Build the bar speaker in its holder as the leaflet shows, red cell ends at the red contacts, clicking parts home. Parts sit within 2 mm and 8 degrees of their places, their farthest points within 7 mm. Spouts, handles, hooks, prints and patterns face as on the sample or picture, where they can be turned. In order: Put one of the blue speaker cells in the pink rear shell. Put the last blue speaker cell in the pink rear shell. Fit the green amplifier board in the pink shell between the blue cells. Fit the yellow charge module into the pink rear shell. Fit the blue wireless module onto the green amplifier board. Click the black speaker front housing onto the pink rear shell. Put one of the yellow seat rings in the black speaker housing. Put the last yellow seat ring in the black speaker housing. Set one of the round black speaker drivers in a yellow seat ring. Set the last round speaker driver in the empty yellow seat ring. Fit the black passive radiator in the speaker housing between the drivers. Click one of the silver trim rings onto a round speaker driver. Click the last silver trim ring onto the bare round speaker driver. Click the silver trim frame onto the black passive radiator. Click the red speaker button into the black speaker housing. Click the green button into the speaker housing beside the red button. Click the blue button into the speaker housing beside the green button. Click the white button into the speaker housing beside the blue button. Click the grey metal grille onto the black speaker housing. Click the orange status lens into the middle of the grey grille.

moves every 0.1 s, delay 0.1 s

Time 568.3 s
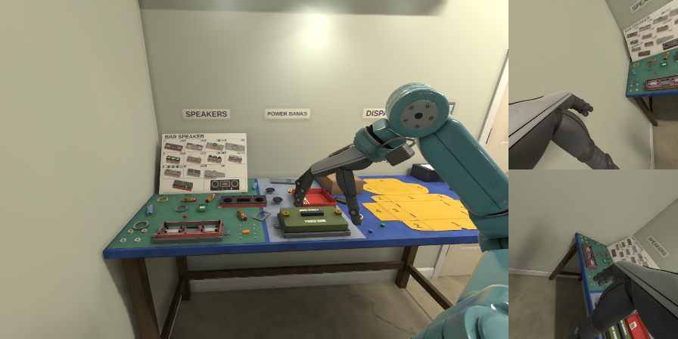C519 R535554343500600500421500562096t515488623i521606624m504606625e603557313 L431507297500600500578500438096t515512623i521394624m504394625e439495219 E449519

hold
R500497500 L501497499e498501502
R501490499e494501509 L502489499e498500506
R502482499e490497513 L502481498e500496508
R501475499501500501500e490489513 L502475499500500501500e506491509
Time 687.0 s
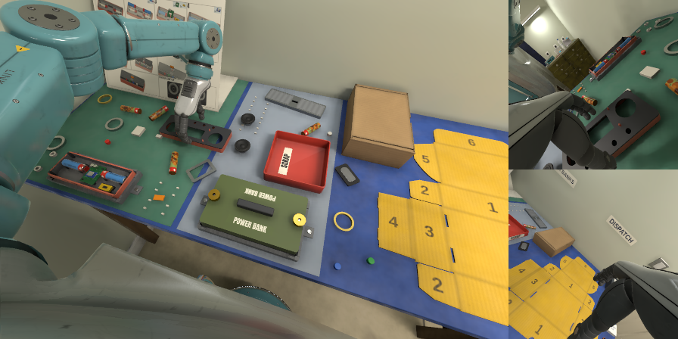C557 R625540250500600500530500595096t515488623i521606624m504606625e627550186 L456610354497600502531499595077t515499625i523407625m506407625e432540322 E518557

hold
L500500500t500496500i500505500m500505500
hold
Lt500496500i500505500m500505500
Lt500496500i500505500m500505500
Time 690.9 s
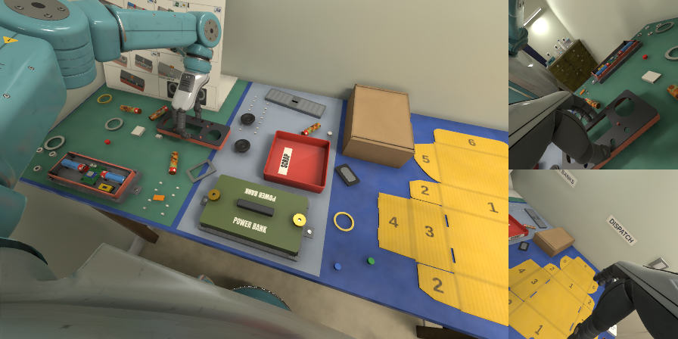C557 R625540250500600500530500595096t515488623i521606624m504606625e627550186 L456604354497600502532499595055t514485624i524416625m507413625e431537322 E518557

L488476494499491500500
L488484495500486500500
L491491496500483500500
L492495496500481500500e484496495
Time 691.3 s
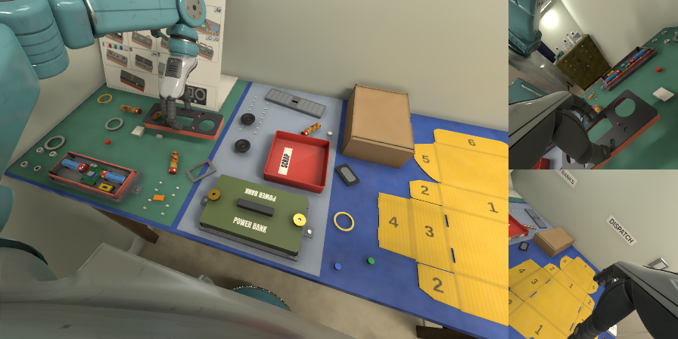C557 R625540250500600500530500595096t515488623i521606624m504606625e627550186 L452595352497600502517499599055t514485624i524416625m507413625e424532320 E518557

L492496495500481499500e482497495
L491497495500481499500e480497493
L490498495500481499500
L489498495500481500500
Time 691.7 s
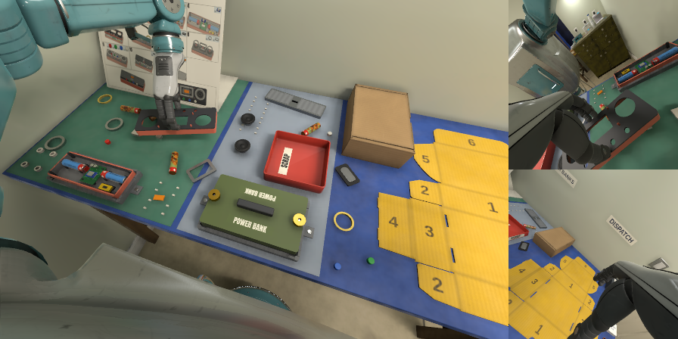C557 R625540250500600500530500595096t515488623i521606624m504606625e627550186 L448594350497600501489499599055t514485624i524416625m507413625e416531318 E518557

L489499494500481500500
L489499494500481499500
L489499494500481499500
L488500494500481499500
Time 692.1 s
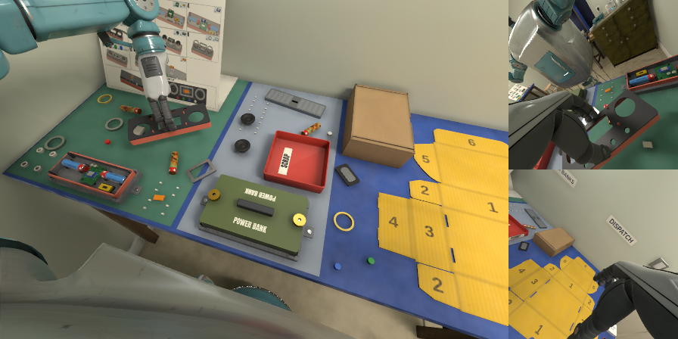C557 R625540250500600500530500595096t515488623i521606624m504606625e627550186 L443593348498600501462499592055t514485624i524416625m507413625e406531313 E518557

L488500494500481499500
L488500494500481500500e477497483
L488500494500481500500
L488500493500481499500
